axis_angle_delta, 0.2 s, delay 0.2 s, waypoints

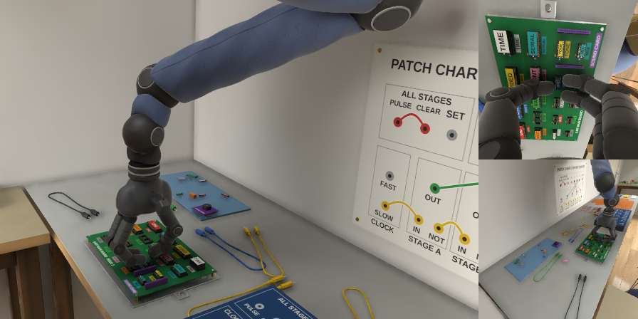R 429 -302 31, 0 0 -100, -73 69 0, 11, tips 0 -17 158, 15 16 159, -15 16 159. Camera -346 -635 507, 94 18 -30, 20 -98 4

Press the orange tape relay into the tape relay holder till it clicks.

position: 6.4 0.4 1.7; rotation: -0.62 -0.76 -0.19 0.2; gripper: 1.5; thumb: 0.0 -0.2 0.1; index: 0.0 0.2 0.1; middle: 0.0 0.2 0.1
